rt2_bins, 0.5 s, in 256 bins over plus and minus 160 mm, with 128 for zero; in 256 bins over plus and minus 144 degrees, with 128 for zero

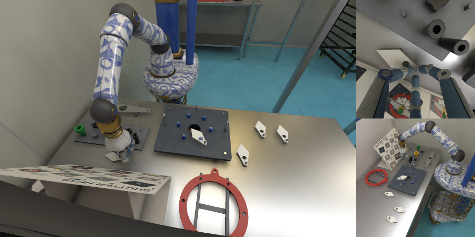R 621 -29 36, -1 1 -100, -3 100 1, 16, tips 0 -16 147, 14 8 146, -14 8 146. Base. Camera 924 245 620, -67 -12 -73, -16 99 -1

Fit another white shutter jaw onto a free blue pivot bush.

0 128 128 125 128 128 128 237 128 132 128 125 126 128 131 126 128 128 128 128
